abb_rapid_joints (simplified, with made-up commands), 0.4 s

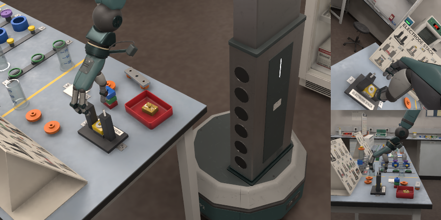R joints -95 79 75 -13 2, -8 642 980, -2 2 -100, -6 100 2, 46, tips 15 16 125, 21 77 125, 4 77 125. Torso joints 980. Base. Camera -862 1088 1826, 56 -45 -69, -70 -71 -10
MoveAbsJ [-94.6,79.3,75.1,-12.7,1.8], v10, fine, tool0;
g_MoveTo 45.6;
Set_thumb [15.0,16.3,124.6];
Set_index [21.2,77.1,125.3];
Set_middle [3.8,76.8,125.4];
Set_torso [980.1];
Set_base [0.0,0.0,0.0];

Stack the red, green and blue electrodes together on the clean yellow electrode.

MoveAbsJ [-92.5,71.9,86.5,-15.9,1.6], v150, fine, tool0;
g_MoveTo 45.9;
Set_thumb [15.2,16.8,124.7];
Set_index [21.2,76.5,125.1];
Set_middle [3.9,77.6,125.4];
Set_base [-0.1,0.0,0.0];
